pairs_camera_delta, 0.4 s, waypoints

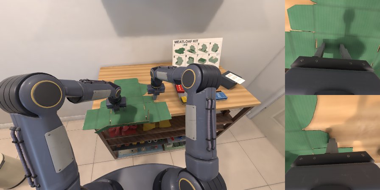R 88 23 813, 0 68 74, 99 -11 9, 0. L -153 97 741, -2 54 84, 99 -9 9, 50. Base. Head -8 47. Camera 624, 0 -68 -73

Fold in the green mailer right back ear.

R: position x=-6 y=-9 z=-11 rotation rx=-0.1 ry=-0.3 rz=+0.1 grip=+1 | L: position x=-1 y=+10 z=+8 rotation rx=-0.4 ry=+0.4 rz=+0.4 grip=+1 | base forward=+0 left=+0 turn_left=+0.0
